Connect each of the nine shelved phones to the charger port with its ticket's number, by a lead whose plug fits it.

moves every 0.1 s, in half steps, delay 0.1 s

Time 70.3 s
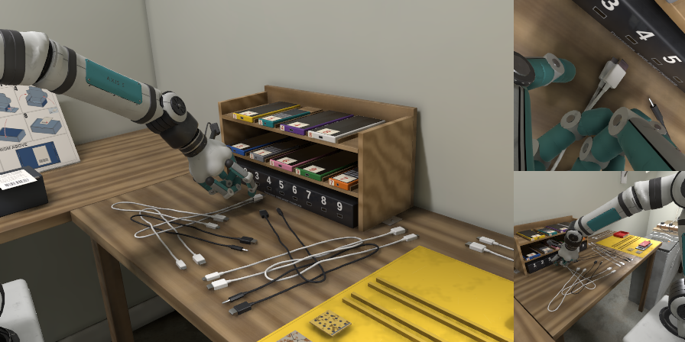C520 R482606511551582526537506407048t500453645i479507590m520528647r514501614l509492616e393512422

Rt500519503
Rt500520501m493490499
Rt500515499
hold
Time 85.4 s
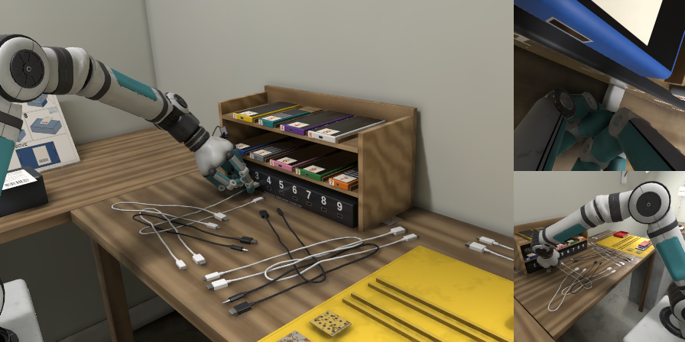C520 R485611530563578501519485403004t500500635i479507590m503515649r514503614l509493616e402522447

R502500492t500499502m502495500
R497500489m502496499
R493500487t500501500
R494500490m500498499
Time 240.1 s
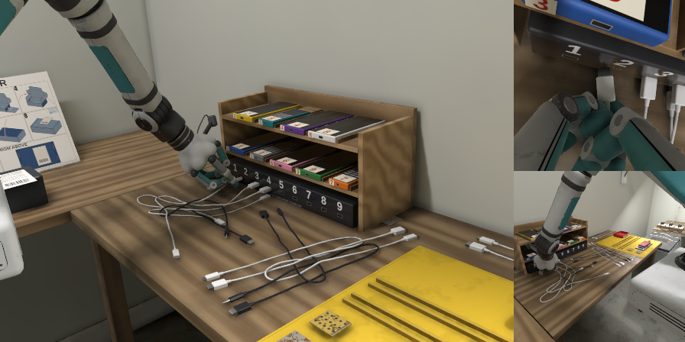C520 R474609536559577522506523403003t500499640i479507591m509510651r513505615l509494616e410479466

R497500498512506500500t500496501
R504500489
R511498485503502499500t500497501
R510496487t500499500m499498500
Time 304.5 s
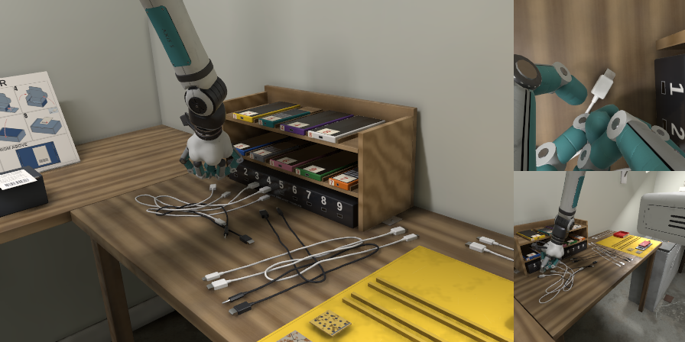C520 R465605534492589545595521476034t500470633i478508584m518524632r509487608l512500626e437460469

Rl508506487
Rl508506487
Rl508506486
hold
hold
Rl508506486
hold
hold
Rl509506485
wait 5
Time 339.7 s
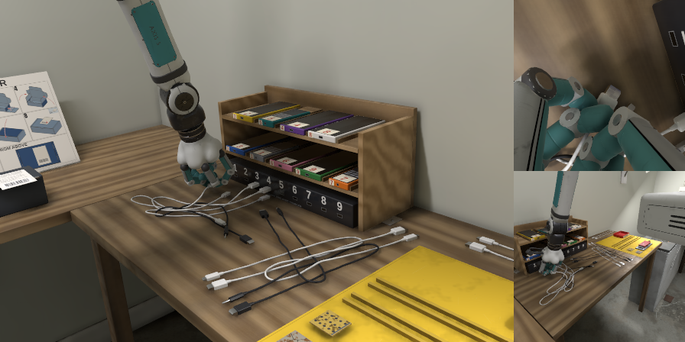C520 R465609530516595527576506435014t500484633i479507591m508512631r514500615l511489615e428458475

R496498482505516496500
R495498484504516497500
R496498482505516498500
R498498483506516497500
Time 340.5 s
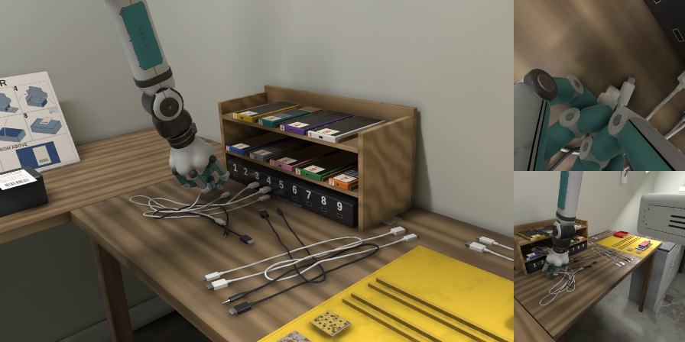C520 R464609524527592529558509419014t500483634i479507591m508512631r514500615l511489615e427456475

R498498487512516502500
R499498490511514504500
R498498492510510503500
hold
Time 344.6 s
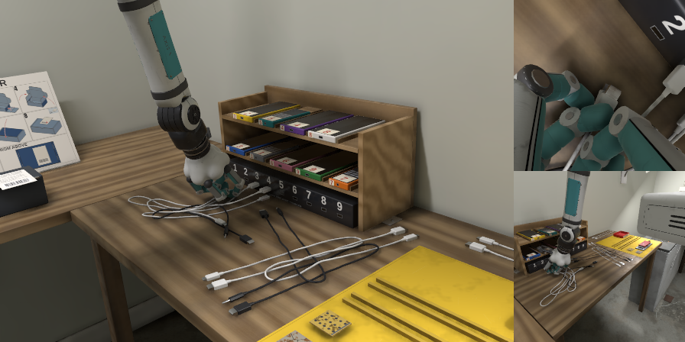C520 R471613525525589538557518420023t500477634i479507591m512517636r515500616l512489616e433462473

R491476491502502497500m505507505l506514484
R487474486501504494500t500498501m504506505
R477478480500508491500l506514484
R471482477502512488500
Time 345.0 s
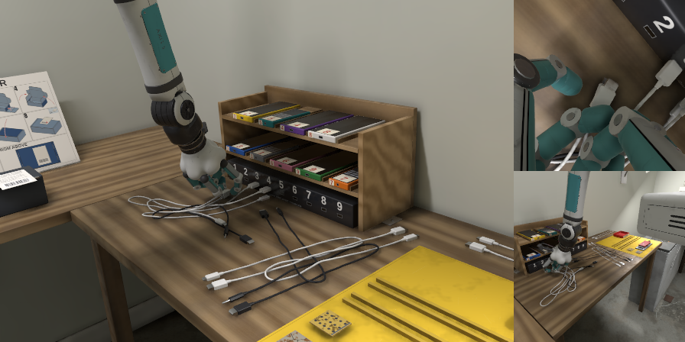C520 R470609523528588538557517419041t500463638i479507591m520527644r515500615l512490615e432457472

R474488476502510488500t500499500m501501501
R481492480500506491500
R492494489500504496500t500499501
hold
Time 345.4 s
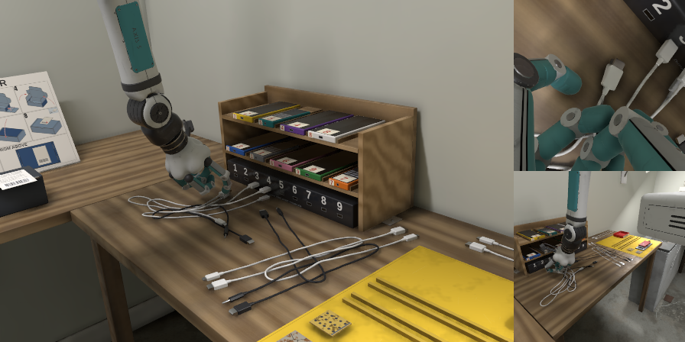C520 R465606519537585537552514416044t500462638i479507591m522530647r515500615l512490615e427454474

R499498497
hold
Rt500492502m494492500
Rt500513499m494491501
Rt500524499m493491501
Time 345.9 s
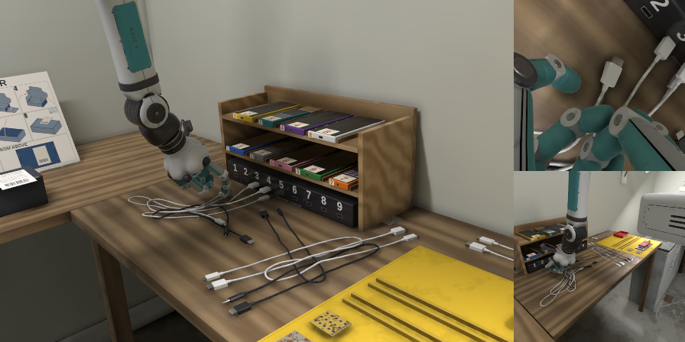C520 R465606519538585537551513415044t500458640i479507591m519527647r515500615l512490615e427454474

Rt500523499m494492499
Rt500511501
Rt500502502m497496499
Rt500499502
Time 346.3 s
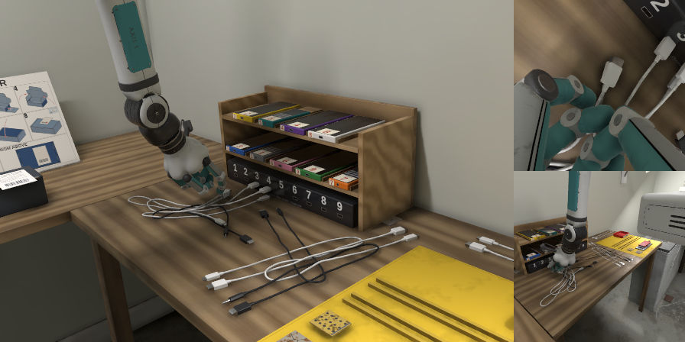C520 R465606519538585537552513415021t500482639i479507591m513518647r515500615l512490615e427454474

Rt500498502
Rt500498502
Rt500498502
Rt500498502
Rt500498502
Rt500498502
R499498497501500498500t500502499r499495496l502504496
R503502502502502497500t500502499
R506508506503506495500t500501499
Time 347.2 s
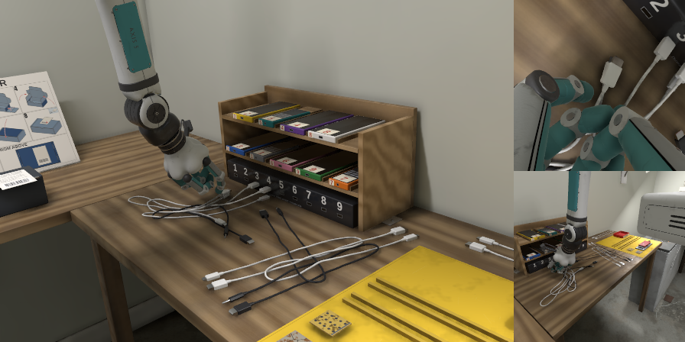C520 R465606519538585537552513415022t500478645i479507591m512516647r515500615l512490615e427454474

R511512509505508491500t500501499r499496496l502504496
R513516510505508491500
R508516507503506495500t500501499
R503512502502502497500
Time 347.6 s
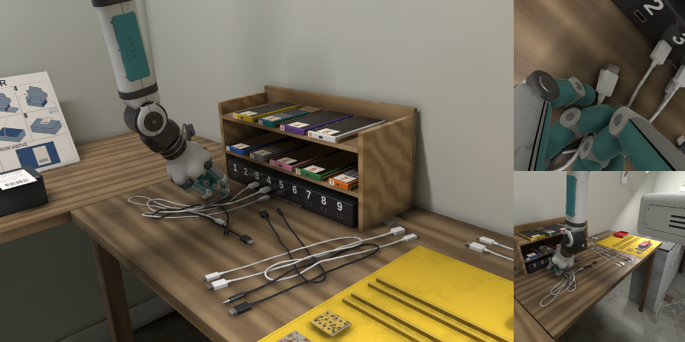C520 R468609521545581537547513413020t500480643i479507591m512516647r514501616l511489616e426460477

R502506501
R501504498
R499502497
hold
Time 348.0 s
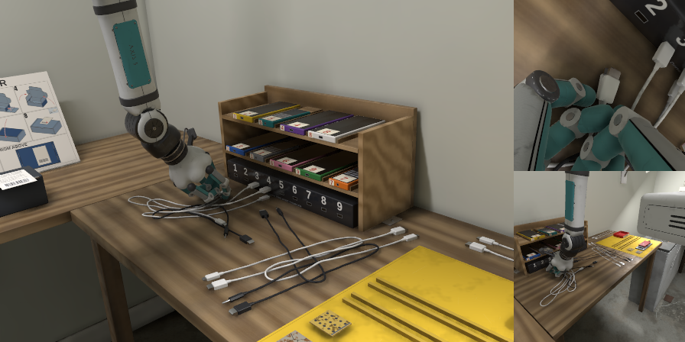C520 R468611522546581537547513413020t500481643i479507591m512516647r514501616l511489616e426461478

hold
Rt500502502m499498500
hold
hold
Rt500502501m498498500
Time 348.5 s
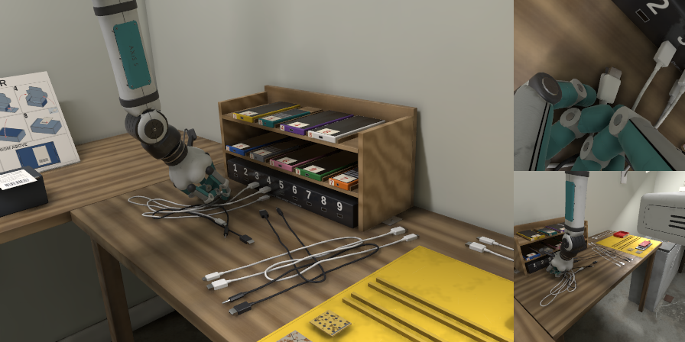C520 R468611522546581537547513413018t500482644i479507591m511515647r514501616l511489616e426462478

Rt500502501
Rt500502501m498498500
Rt500502501m499498500
Rt500502501m499498500
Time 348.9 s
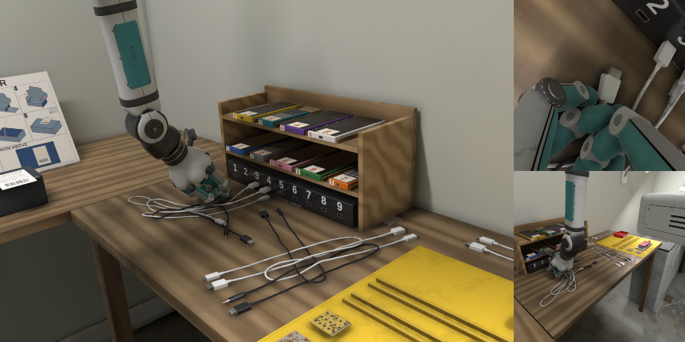C520 R468611522546581537547513413015t500484646i479507591m509513647r514501616l511489616e426462478

Rt500503501m499498500
Rt500504499m498498500
Rt500506498
Rt500507497m498498500
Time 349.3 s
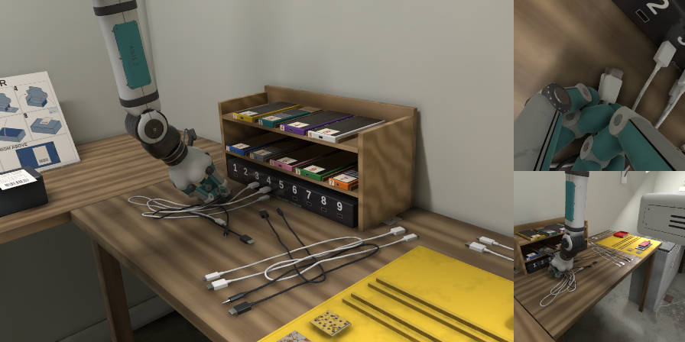C520 R468611522546581537547513413011t500488646i479507591m508511647r514501616l511489616e426462478

Rt500507497
Rt500506497m498497499
Rm498497499l502504496
Rt500507496m498496498
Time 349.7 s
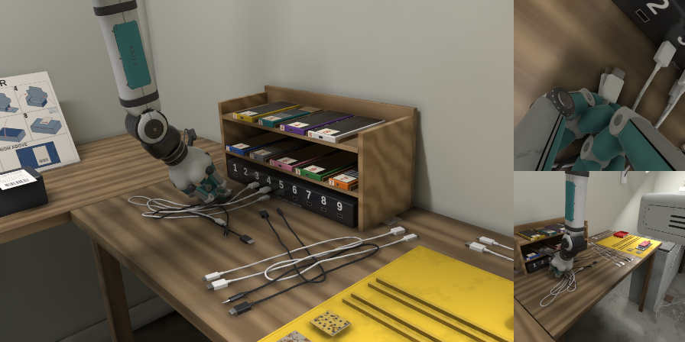C520 R468611522546581537547513413007t500492645i479507591m507510647r514501616l511490616e426462478

R501488498t500508496m498496498
R499480497m498495497
R499484497l502504496
hold
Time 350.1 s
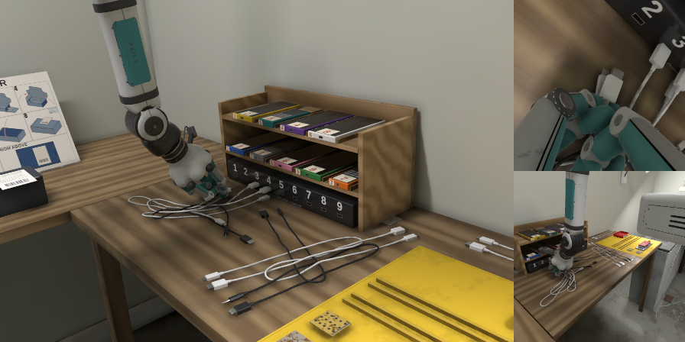C520 R468609521546581537547513413006t500493645i479507591m506509647r514502616l511490616e426459477

Rr499495496
hold
R500498500
R503498506501504498500
R507500513501506498500
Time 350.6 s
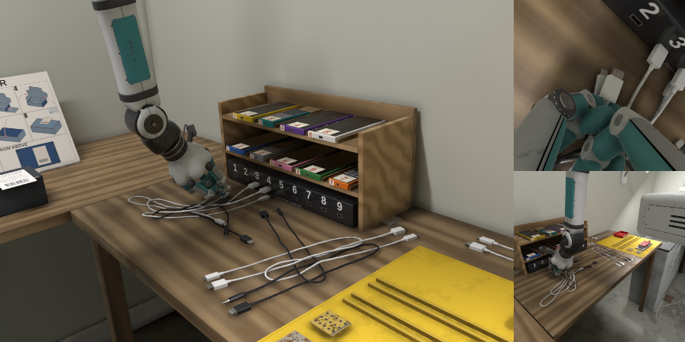C520 R468609522546581537547513413006t500493645i479507591m506509647r514502616l511491616e426459477

R511500522504510497500
R516500529504514497500
R518502533504514497500
R516502532505514496500
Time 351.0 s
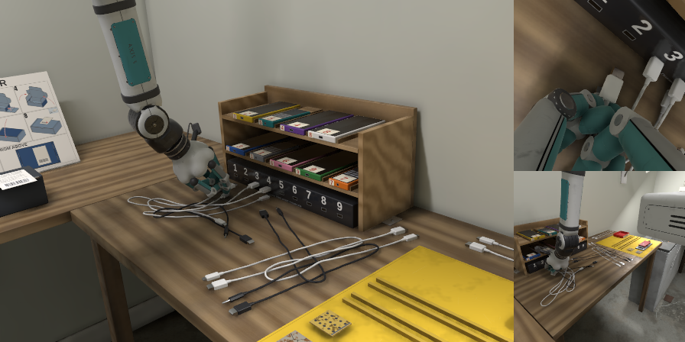C520 R471609528551579534540514409006t500493645i479507591m506509647r514502616l511491616e424463480

R513500526503512495500
R509500517502508497500
R505498507
hold
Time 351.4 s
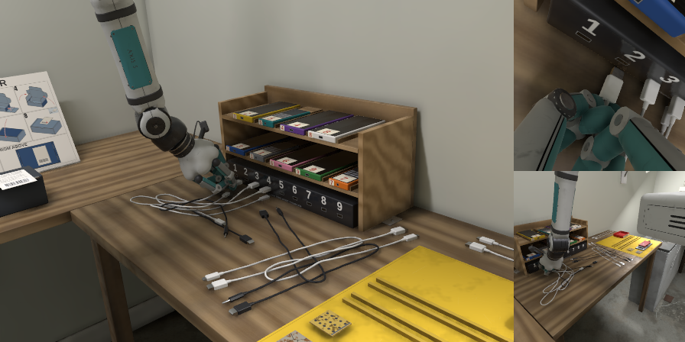C520 R474610533555577532533515407006t500493645i479507591m506509647r514502616l511491616e422466482

hold
hold
R501496498
R503496499
hold
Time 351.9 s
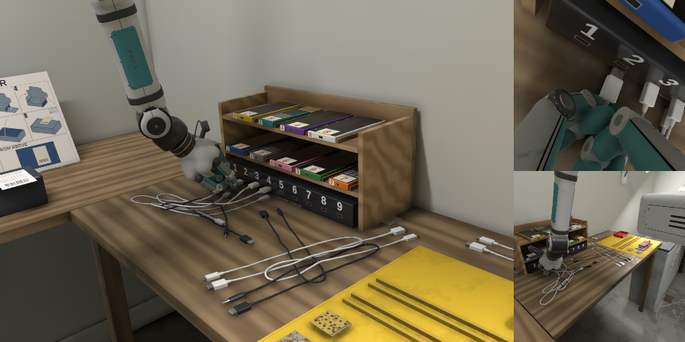C520 R475610533555577532533515407006t500493645i479507591m506509647r514502616l511491616e422466482

R501498498
R500496500
R502496501
hold
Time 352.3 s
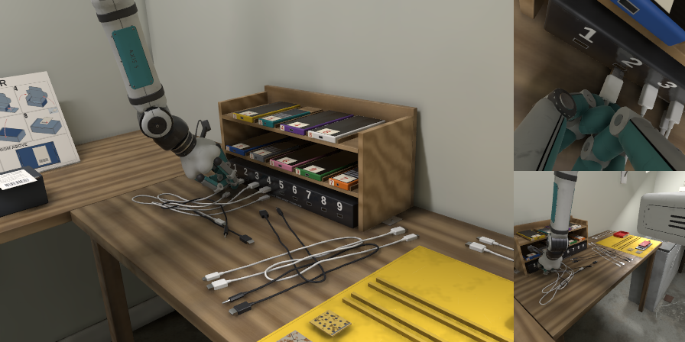C520 R475610534555577532533515407006t500493645i479507591m506509647r514502616l511491616e423466482

R501498498
hold
R503496499
R503498499
R504498500
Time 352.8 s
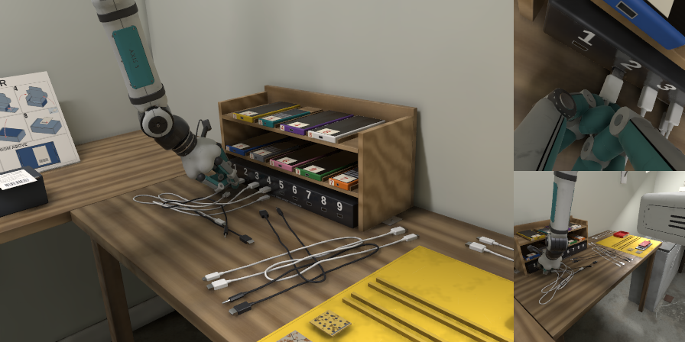C520 R476609534555577532533515407006t500493644i479507591m506509647r514502616l511491616e423466482

R504498500
R504500500t500504497m498496498r499495496l502504496
R506502501499500497500t500506496
R505502503496500495500t500507496
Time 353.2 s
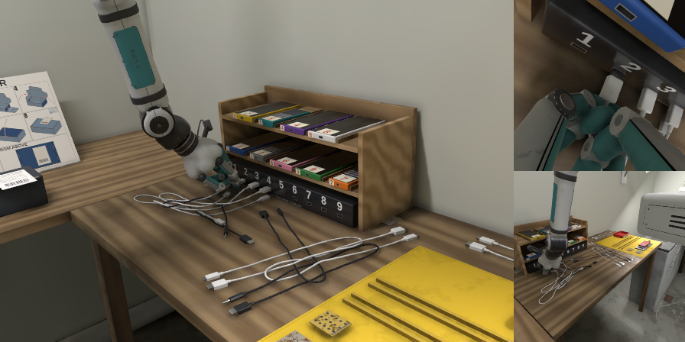C520 R476610534555577532533515407005t500494644i479507591m506509647r514502616l511491616e423467482

R504500505496500495500t500508495m499495498
R506498506496500495500m500494498
R506496506496500495500
R509492505496502495500
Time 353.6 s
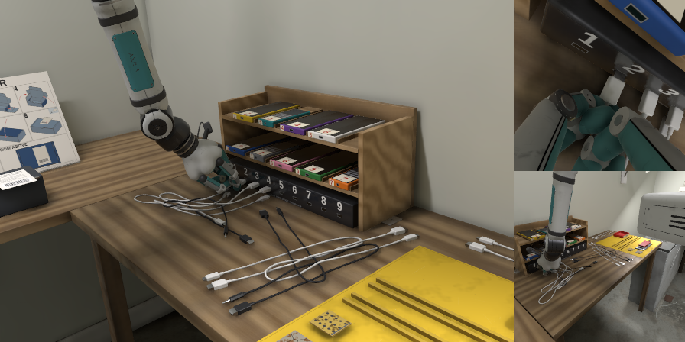C520 R477611535557577529534510406005t500495643i479507591m505510647r514502616l511491616e422469483

R509492505496500495500
R509494505497500496500
R508496502
R508496502t500499500r499495496l502504496
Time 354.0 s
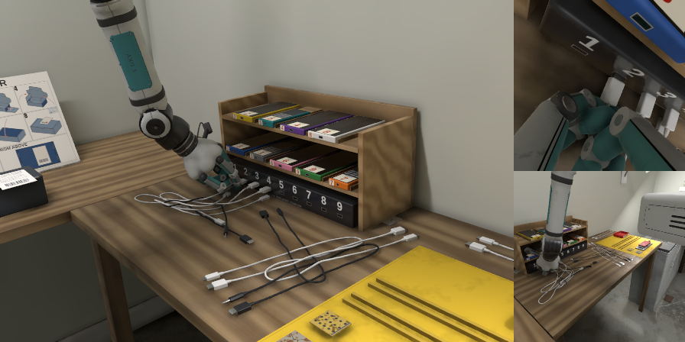C520 R477611535559577526533506406004t500496643i479507591m505511647r514502616l511491616e421469483

Rt500497501
Rt500496501m500494498
Rt500497501
Rt500500499
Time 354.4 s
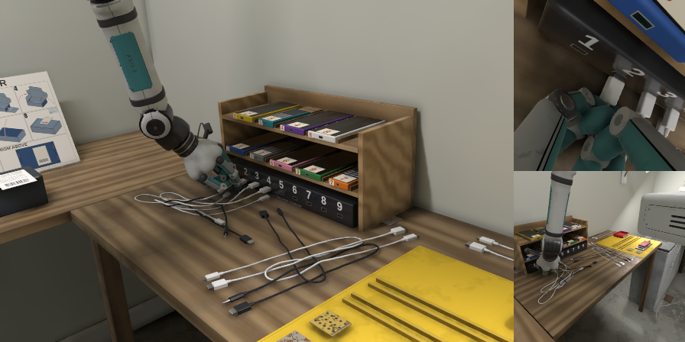C520 R477611535559577526533506406005t500494642i479507591m505509647r514502616l511491616e421469483

Rt500504497r498493494l503507494
R507490504500500496500t500507496m500495498
R507488504t500511494
R509488505t500513492
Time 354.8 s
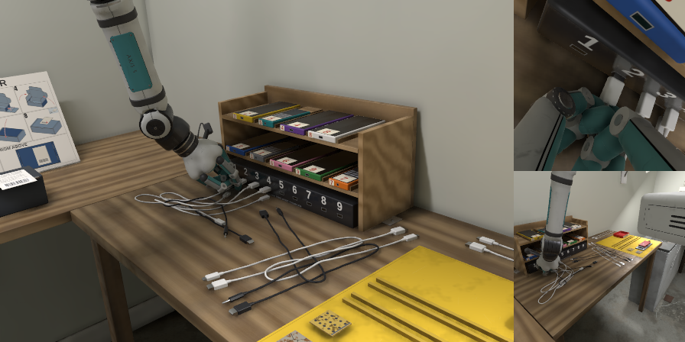C520 R477611535560576526534505406004t500495641i479507591m504510647r514502616l511491616e421469483

Rt500513492m500494498
R510494503
R510496506
R510498506
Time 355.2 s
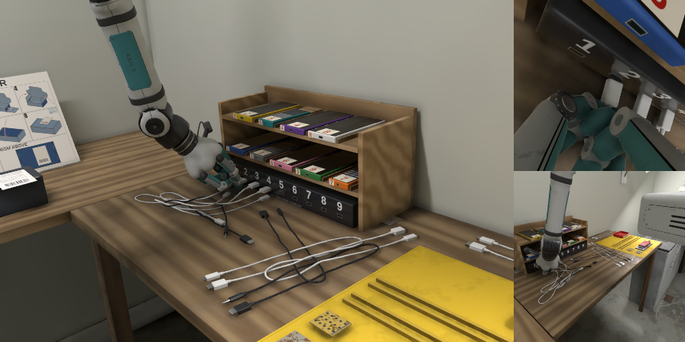C520 R477610535560576526533505406003t500498640i480507591m504512647r514503616l511492616e421469483

R510496508501500498500
R511494509
R511492509
hold
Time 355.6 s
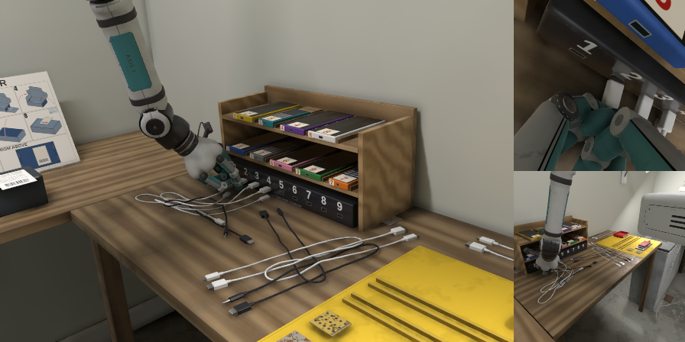C520 R478610536560576525533505406003t500500639i480507591m504513648r514504616l511493616e421470483

hold
R510494503
hold
hold
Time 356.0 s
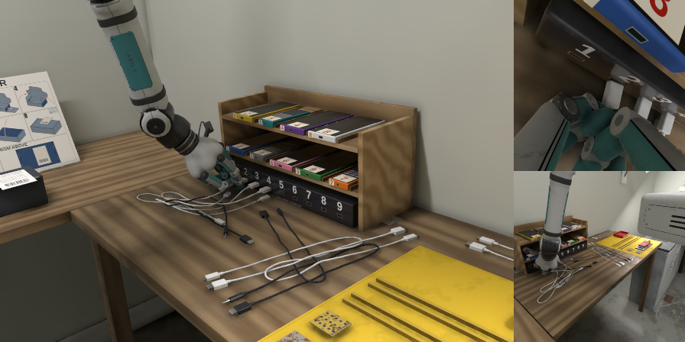C520 R478610536560576525534505406003t500500639i480507591m504513648r514504616l511493616e421469483

R509494505
R507494508
R507496508
R507498508
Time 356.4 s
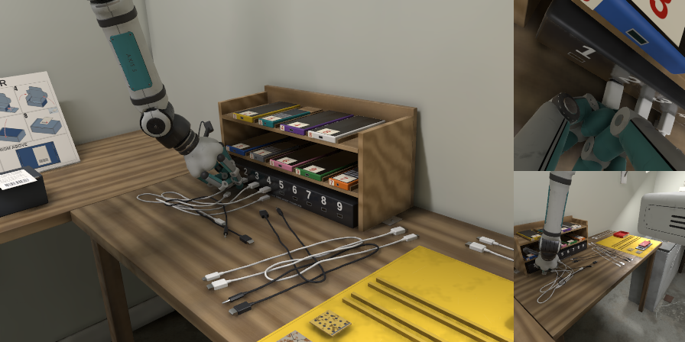C520 R478610536560576525533505406003t500500639i480507591m503513648r514504616l511493616e421470483

R507498508
R508498507
R510498508
R509496509
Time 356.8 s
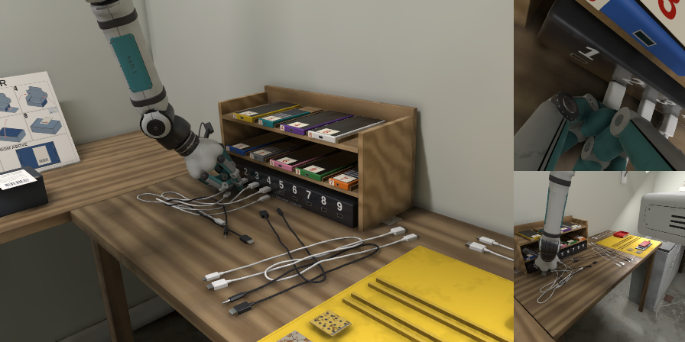C520 R478611537560576525533505406003t500500639i480507591m503513648r514504616l511493616e421470484

R509492509
hold
hold
R509492505
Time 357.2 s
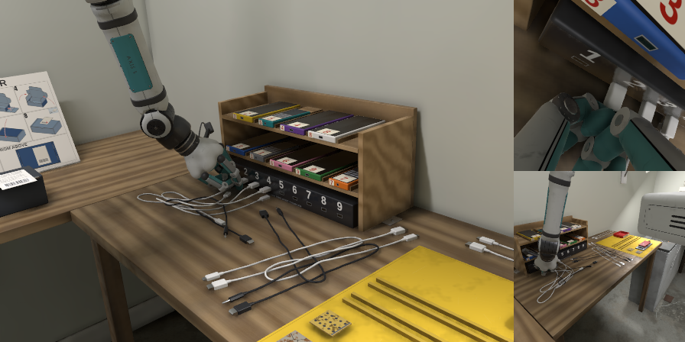C520 R478611537560576525533505406003t500500639i480507591m503513648r514504616l511493616e421471484

hold
hold
hold
R505494503t500496501r499495496l502504496
R501492498
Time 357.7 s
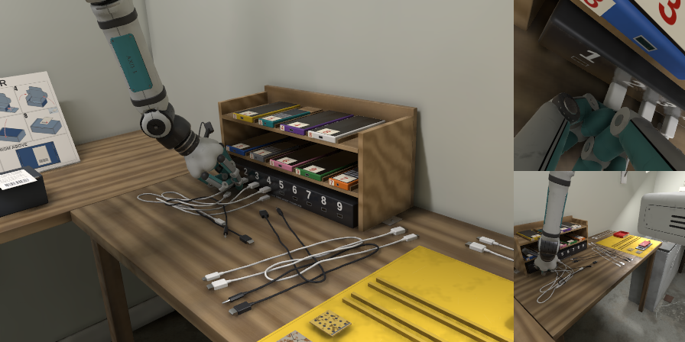C520 R478611537560576525533505406003t500500639i480507591m503513648r514504616l511493616e421471484

R497492496
R493494496t500498501m501493498l502504496
Rt500501499m500494498
Rt500504498
